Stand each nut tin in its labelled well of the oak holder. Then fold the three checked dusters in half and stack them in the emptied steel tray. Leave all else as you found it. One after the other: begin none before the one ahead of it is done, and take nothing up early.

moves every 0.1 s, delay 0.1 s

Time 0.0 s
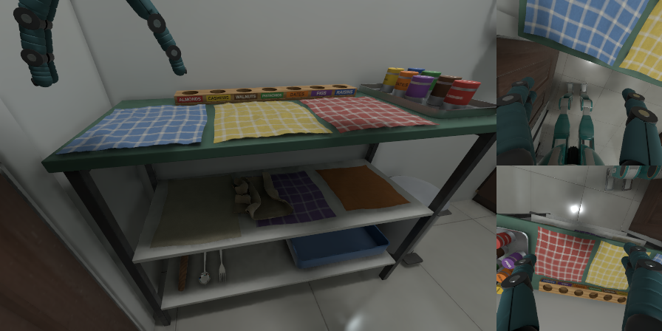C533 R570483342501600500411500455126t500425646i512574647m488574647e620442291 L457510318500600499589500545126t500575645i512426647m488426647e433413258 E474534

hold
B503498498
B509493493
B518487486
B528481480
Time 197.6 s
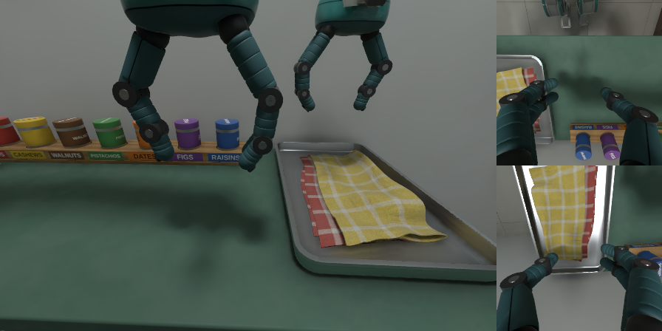C527 R532510329500600500400500502064t500459646i512540646m488540646e596462296 L489515291499600500400499507064t500541646i512460646m488460646e418430287 E497527

B504525513
B505529515
B505532517
B506534518
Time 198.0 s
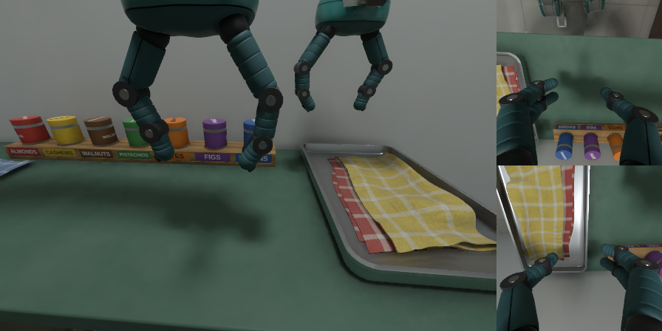C527 R527513330500600500400500503064t500459646i512540646m488540646e592465296 L484518292499600500400499507064t500541646i512460646m488460646e414433288 E497527

B506535519
B506535519
B505534518
B505533517
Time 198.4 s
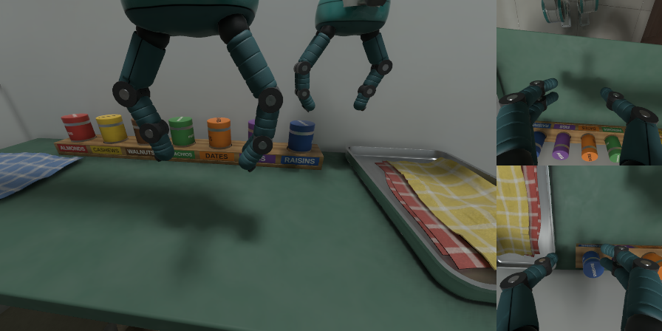C527 R524511328500600500400500501064t500459646i512540646m488540646e590463295 L482515290500600500400500505064t500541646i512460646m488460646e412431285 E497527

B505530516
B504525514
B504520511
B503516508
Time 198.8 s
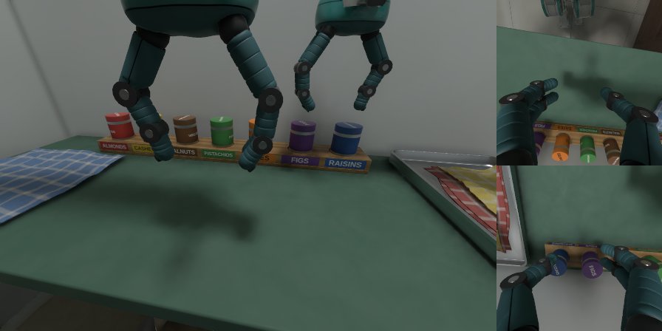C527 R527514331500600500400500503064t500459646i512540646m488540646e592466297 L484519293500600500400500507064t500541646i512460646m488460646e413434289 E497527

B502510505
hold
hold
hold
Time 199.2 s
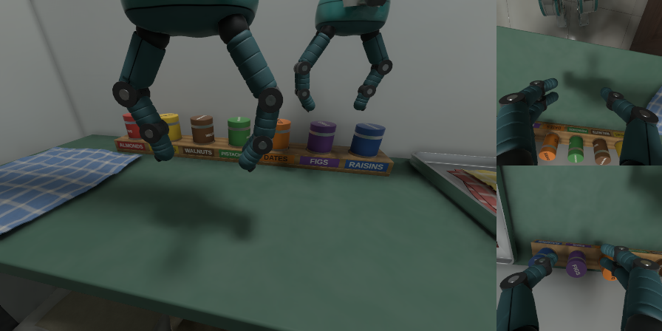C527 R538511327500600500400500505064t500459646i512540646m488540646e603463291 L494516290500600500400500509064t500541646i512460646m488460646e424431288 E497527

hold
hold
L494501502
L488501505500501500500
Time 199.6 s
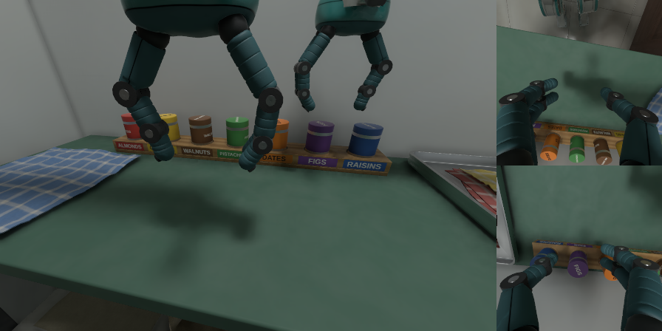C527 R538511327500600500400500505064t500459646i512540646m488540646e602463291 L494516290500600500400500509064t500541646i512460646m488460646e423431288 E497527

L480502509
L474503512500501500500
L470503513499502500500
L468503514
